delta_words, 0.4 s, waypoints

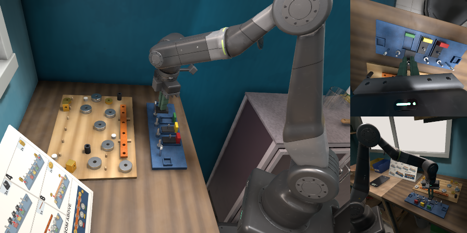R 49 556 709, 0 100 0, 46 0 -89, 7. Base. Camera 1509, 11 64 76, 99 -17 0

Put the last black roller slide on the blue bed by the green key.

R right 25 down 14 away 13 ccw 1 close 7 B500500500
